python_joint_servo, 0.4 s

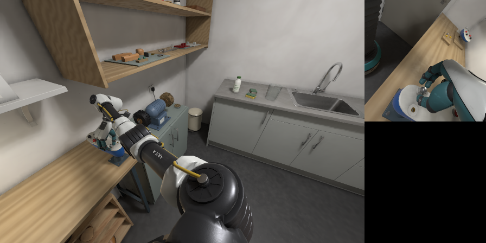R joints 66 25 38 49 -113 -97, 559 -372 1024, 0 1 -100, 0 100 1, 22, tips 15 28 124, 24 65 126, 6 65 125, -10 41 66, -21 39 60. Torso joints 417. Base. Camera 30 -85 1535, 31 -74 -60, -92 -39 1
arm.servo_j([1.145, 0.428, 0.656, 0.853, -1.980, -1.688])
arm.gripper.move(0.022)
arm.move_thumb(0.015, 0.028, 0.124)
arm.move_index(0.024, 0.065, 0.126)
arm.move_middle(0.006, 0.065, 0.125)
arm.move_ring(-0.010, 0.041, 0.066)
arm.move_little(-0.021, 0.039, 0.060)
torso.move(0.417)
base.move(0.000, 0.000, 0.000)

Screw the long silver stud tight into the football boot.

arm.servo_j([1.128, 0.431, 0.688, 0.864, -1.981, -1.662])
arm.gripper.move(0.017)
arm.move_thumb(0.015, 0.032, 0.124)
arm.move_index(0.024, 0.061, 0.126)
arm.move_middle(0.006, 0.062, 0.125)
